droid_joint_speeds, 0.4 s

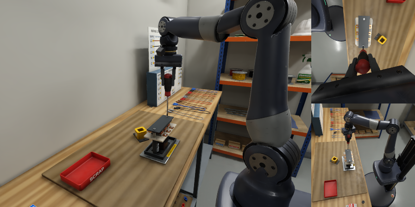R joints 26 18 67 0 95 48, 440 -183 317, 1 -1 -100, 96 28 0, 33. Torso joints 480. Base. Camera 194 477 489, 39 -85 -36, -91 -42 -1

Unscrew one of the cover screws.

[0.01, -0.01, 0.02, -0.01, -0.02, -2.18, 1.00, 0.000, 0.000, 0.000, 0.000]
